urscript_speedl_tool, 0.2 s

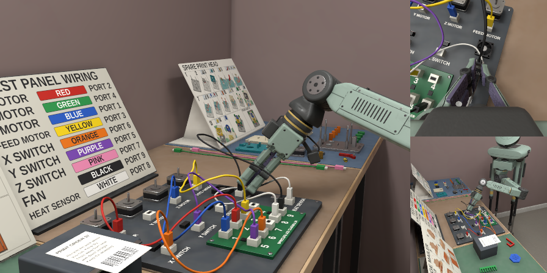R 97 304 933, -59 80 8, 16 1 99, 10. Base. Camera 1199, 0 22 98, 100 0 0

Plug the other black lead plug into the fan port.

speedl(in_tool([-0.002, 0.001, -0.003, -0.02, -0.01, -0.01]), a=5)
rq_move(213)
set_base([0.000, 0.000, 0.00])
